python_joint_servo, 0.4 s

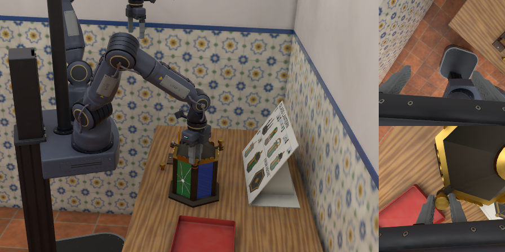R joints 51 21 32 107 -37 54 -122, 387 -392 205, 0 0 -100, 84 54 0, 25. L joints -7 -5 -10 87 -21 96 7, 341 349 472, 0 0 -100, 22 -98 0, 110. Torso joints 576. Camera -126 -1804 1040, 30 86 -43, 95 -31 4
right.servo_j([0.889, 0.360, 0.557, 1.866, -0.647, 0.943, -2.129])
right.gripper.move(0.025)
left.servo_j([-0.130, -0.086, -0.180, 1.524, -0.365, 1.678, 0.125])
left.gripper.move(0.110)
torso.move(0.576)

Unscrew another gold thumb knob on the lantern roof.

right.servo_j([0.895, 0.362, 0.564, 1.863, -0.652, 0.947, -2.189])
right.gripper.move(0.040)
left.servo_j([-0.130, -0.085, -0.180, 1.524, -0.365, 1.677, 0.125])
